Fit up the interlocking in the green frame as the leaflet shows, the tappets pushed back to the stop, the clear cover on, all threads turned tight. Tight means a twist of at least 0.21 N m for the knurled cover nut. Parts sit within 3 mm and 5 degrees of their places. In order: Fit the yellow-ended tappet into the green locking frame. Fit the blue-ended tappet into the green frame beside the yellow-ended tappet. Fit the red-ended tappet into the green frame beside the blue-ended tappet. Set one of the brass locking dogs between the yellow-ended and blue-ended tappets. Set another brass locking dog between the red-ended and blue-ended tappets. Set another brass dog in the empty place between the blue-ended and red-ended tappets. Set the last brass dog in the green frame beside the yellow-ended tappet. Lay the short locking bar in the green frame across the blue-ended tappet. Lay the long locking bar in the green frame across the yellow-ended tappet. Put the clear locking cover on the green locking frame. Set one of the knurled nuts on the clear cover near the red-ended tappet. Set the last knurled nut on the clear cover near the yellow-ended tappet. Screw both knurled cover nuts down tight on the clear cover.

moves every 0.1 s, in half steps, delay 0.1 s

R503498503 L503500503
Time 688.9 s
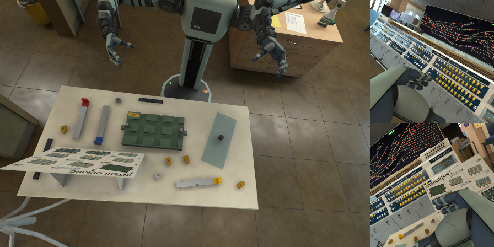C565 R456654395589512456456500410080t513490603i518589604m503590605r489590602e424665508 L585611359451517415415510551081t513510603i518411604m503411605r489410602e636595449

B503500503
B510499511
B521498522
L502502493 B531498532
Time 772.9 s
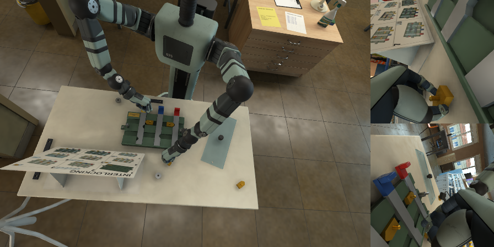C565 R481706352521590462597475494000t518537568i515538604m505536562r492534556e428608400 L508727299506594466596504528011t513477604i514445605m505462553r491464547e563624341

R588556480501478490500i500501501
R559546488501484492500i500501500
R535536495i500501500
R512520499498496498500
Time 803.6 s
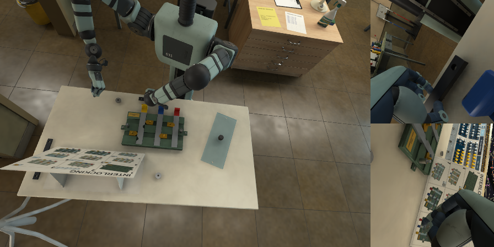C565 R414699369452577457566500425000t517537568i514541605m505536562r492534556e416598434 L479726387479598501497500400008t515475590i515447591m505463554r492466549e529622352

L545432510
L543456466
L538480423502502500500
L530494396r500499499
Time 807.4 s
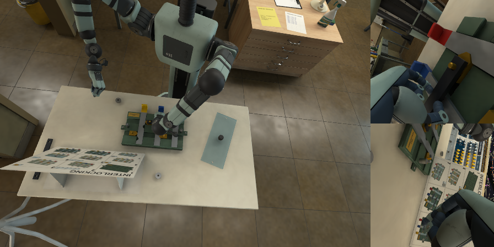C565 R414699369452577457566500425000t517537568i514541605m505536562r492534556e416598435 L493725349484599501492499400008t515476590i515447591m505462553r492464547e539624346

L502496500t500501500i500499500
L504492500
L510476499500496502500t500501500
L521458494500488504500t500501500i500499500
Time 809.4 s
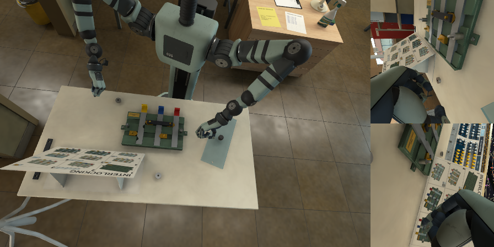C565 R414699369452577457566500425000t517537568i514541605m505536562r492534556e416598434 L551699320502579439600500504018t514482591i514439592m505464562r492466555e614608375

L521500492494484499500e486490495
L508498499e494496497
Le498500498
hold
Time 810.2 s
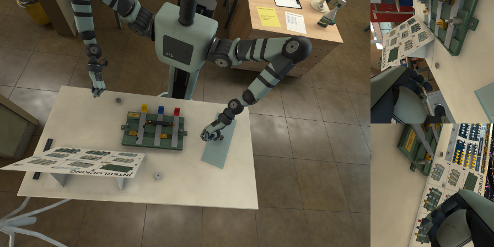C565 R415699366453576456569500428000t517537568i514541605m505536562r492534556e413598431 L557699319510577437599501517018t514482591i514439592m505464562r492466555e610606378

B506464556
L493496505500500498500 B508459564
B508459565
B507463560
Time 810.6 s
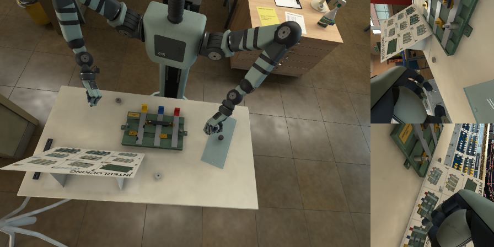C565 R413699353461577449579500439000t517537568i514541605m505536562r492534556e404598420 L561699328521577439595500532018t514482591i514439592m505464562r492466555e606605392

L504502499 B506470550
B504479534
B502490516
hold
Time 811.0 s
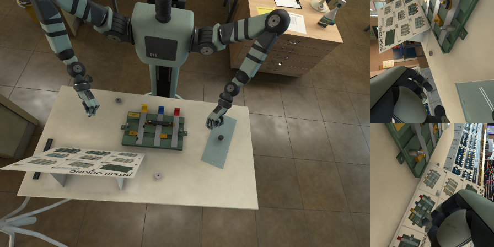C565 R414699341468577445586500450000t517537568i514541605m505536562r492534556e396598404 L563699336528577442590499544018t514482591i514439592m505464562r492466555e600605407

hold
hold
hold
hold
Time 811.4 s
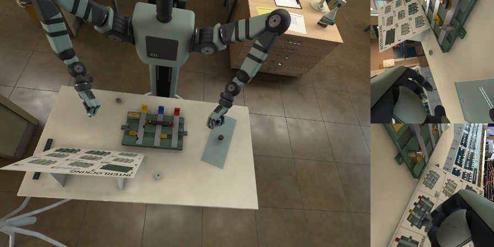C565 R415699341468577444586500450000t517537568i514541605m505536562r492534556e395598404 L564699336528577442590500544018t514482591i514439592m505464562r492466555e599605407

E499500
E484500
E456500
E426500
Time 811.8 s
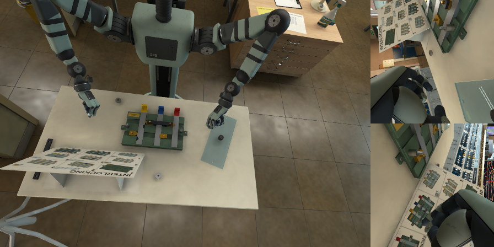C565 R414699341468577445586500450000t517537568i514541605m505536562r492534556e395598404 L564699336528577442590500544018t514482591i514439592m505464562r492466555e599605407

E411500
E418500
E444500
hold
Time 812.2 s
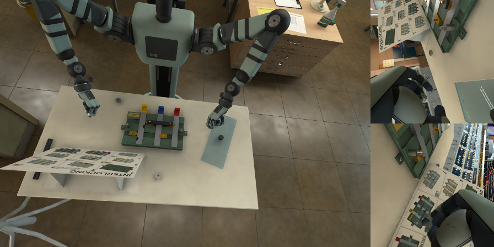C565 R414699341468577445586500450000t517537568i514541605m505536562r492534556e395598404 L564699336528577442590500544018t514482591i514439592m505464562r492466555e599605407

hold
hold
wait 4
Rt500501507i499507502
Rt499493524i498523503
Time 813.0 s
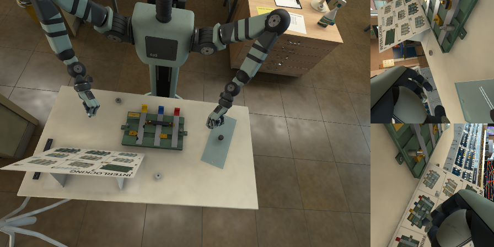C565 R414699341468577444586500450000t517537568i514541605m505536562r492534556e395598404 L564699336528577442590500544018t514482591i514439592m505464562r492466555e599605407

Rt496473535i498538501
Rt496458529i500540497
Rt497463515i500530496
Rt498475501
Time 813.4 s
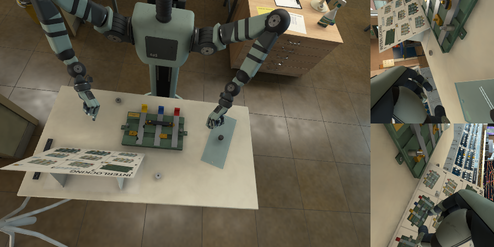C565 R414699341468577444586500450036t514508605i513577607m505536562r492534556e395598404 L564699336528577442590500544018t514482591i514439592m505464562r492466555e599605407

Rt499488498
hold
hold
R488498494504516496500t500505501i500498501
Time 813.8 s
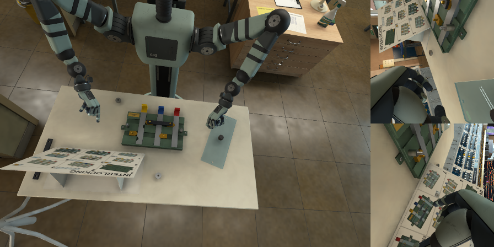C565 R414699341468577444586500450059t512490603i513588604m505536562r492534556e395598404 L564699336528577442590500544018t514482591i514439592m505464562r492466555e599605407

R476498487510534492500t500508500i500495501
R463498479514552488500t500511496i500492499
R455496473516566482500t500512490i500490494
R451496471515574478500t500511487i500490490
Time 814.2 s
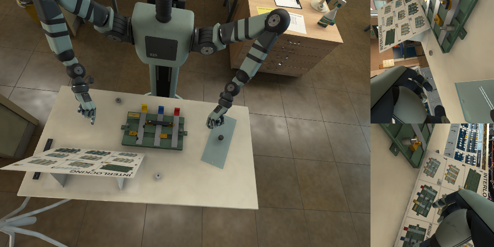C565 R408699338460583461569499428046t513500602i513581605m505536562r492534556e406594399 L564699336528577442590500544018t514482591i514439592m505464562r492466555e599605407

R451496471513576476500t500510490i500490488
R453496473509576474500t500510495i500491492
R453498475505576472500t501506498i501491496
R453498479501578472500i500497499
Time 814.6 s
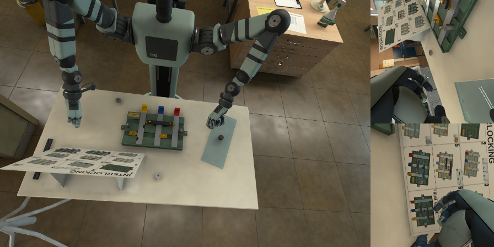C565 R399699334461591487528498404028t513512591i513569593m505536562r492534556e417592393 L564699336528577442590500544018t514482591i514439592m505464562r492466555e599605407

R455498479497578472500t501503499i501496499
R455498481493578472500t500500499i500498499
R455502481491576472500t500502499i501496499m500500499r500500498
R454512483487576474500t499500500i500498500m501500500r500500499
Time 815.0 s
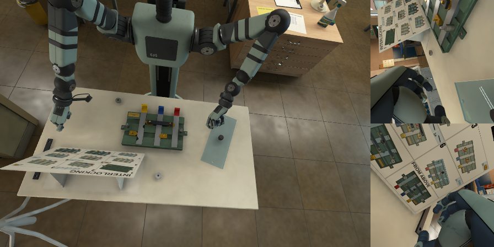C565 R390699329478598503472497404021t514516590i514563591m505536562r492534556e421594388 L564699336528577442590500544018t514482591i514439592m505464562r492466555e599605407

R451524481483576476500t500499500i500499500
R447540479481576478500t500502500i500496500m500500499
R441552478480576483500t501501501i500500501m499500500r500500501
R437566476476576485500t500502500i500498500
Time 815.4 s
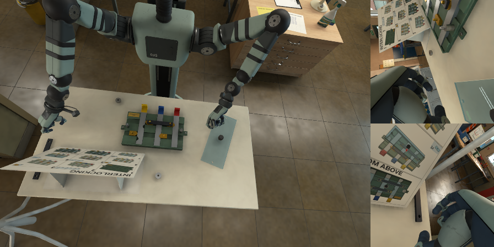C565 R379706324499600498421498438019t513516590i514560591m505536562r492534555e417604378 L564699336528577442590500544018t514482591i514439592m505464562r492466555e599605407

R437576476474576487500t500500501i500502500m500500501
R441576480476570491500
R450568481478562493500
R466554487484544494500
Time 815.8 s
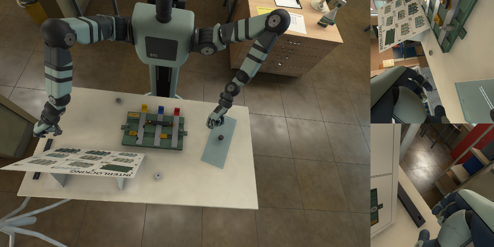C565 R368719319502598482402498481019t514517591i514561591m505536562r492534556e412618370 L564699336528577442590500544018t514482591i514439592m505464562r492466555e599605407

R480540495490524496500t500500499
R492520500496510498500
R498506502
hold
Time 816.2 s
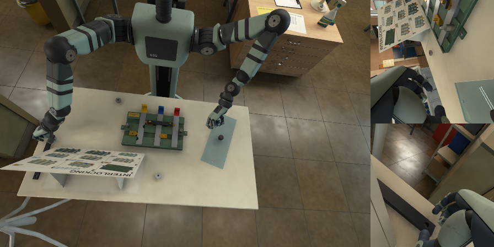C565 R362728317500597474400501503019t514517590i514561591m505536562r492534556e409628367 L564699336528577442590500544018t514482591i514439592m505464562r492466555e599605407

hold
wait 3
R500500500
hold
hold
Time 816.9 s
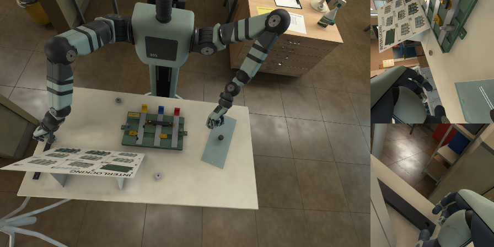C565 R362728316500597474400501503019t514517590i514561591m505536562r492534556e409628367 L564699336528577442590500544018t514482591i514439592m505464562r492466555e599605407

hold
R500500504
R500504506
R500506508500502502500
R500508508
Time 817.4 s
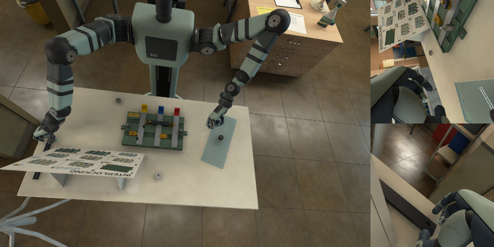C565 R362729316500597474400501503019t514517590i514561591m505536562r492534556e409629366 L564699336528577442590500544018t514482591i514439592m505464562r492466555e599605407

R500508506
R498508504
R498508502
R500510502
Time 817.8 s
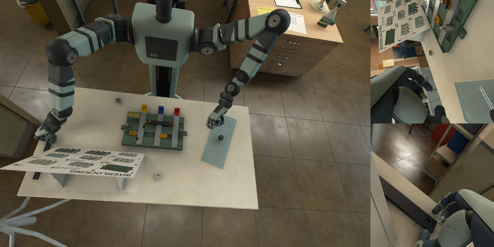C565 R362731317499597474400500504019t514517590i514561591m505536562r492534556e410630366 L564699336528577442590500544018t514482591i514439592m505464562r492466555e599605407

R500510502
R500510502
R500498502t500500501
Ri500500501
